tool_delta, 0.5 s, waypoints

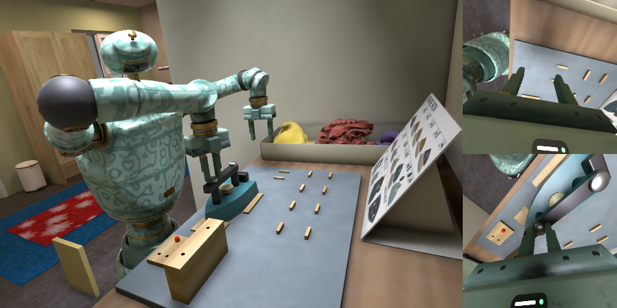R -86 277 668, 0 100 -1, 84 0 54, 22. L 81 274 985, -1 100 0, 88 1 -47, 60. Base. Camera 1226, -4 31 95, 99 13 0

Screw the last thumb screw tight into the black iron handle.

R501499501500500629491 L500500500500500500500 B500500500
